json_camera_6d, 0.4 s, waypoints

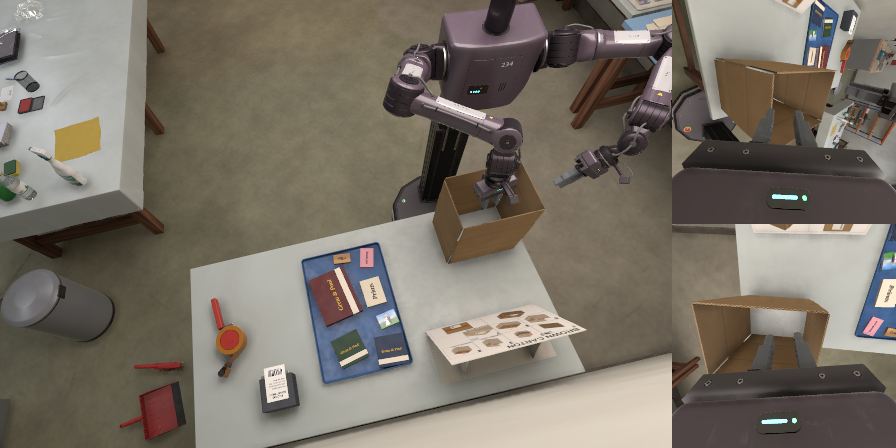R 485 -68 1187, 20 48 86, -92 39 0, 28. L 719 -133 1209, -62 48 62, -76 -15 -63, 28. Base. Camera 1492, -10 -45 -89
{"right": {"position": [0.485, -0.068, 1.187], "rotation": [0.335, 0.788, -0.516, -0.921, 0.390, -0.003], "gripper": 0.028}, "left": {"position": [0.719, -0.133, 1.209], "rotation": [0.212, 0.864, -0.457, -0.759, -0.149, -0.634], "gripper": 0.028}, "base": [0.000, 0.000, 0.000]}

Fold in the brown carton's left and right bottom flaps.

{"right": {"position": [0.453, -0.067, 1.202], "rotation": [0.217, 0.863, -0.457, -0.971, 0.238, -0.012], "gripper": 0.028}, "left": {"position": [0.719, -0.133, 1.210], "rotation": [0.210, 0.864, -0.458, -0.760, -0.150, -0.632], "gripper": 0.028}, "base": [0.000, 0.000, 0.000]}
